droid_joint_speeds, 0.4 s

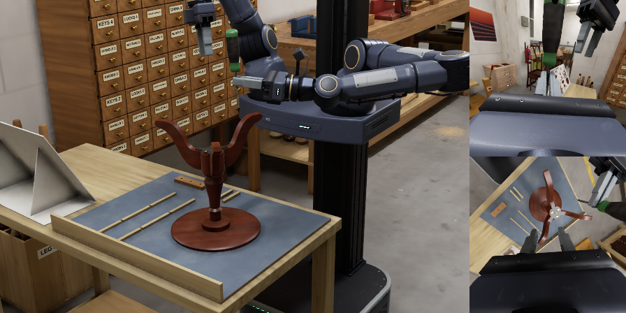R joints -11 22 19 83 -18 75 -115, 473 -65 490, 11 20 -97, 53 82 23, 42. L joints 62 67 76 113 48 18 -136, 518 76 439, 47 -88 11, -88 -47 -1, 5. Torso joints 571. Base. Camera 1725 1027 848, -72 -58 -37, -62 79 -3

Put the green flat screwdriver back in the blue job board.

[0.15, -0.27, -0.28, 0.58, 0.53, -0.84, 1.31, 0.62, -0.48, -1.01, -1.05, -0.64, -0.68, 0.60, 0.89, 1.00, 0.009, 0.000, 0.000, 0.000]
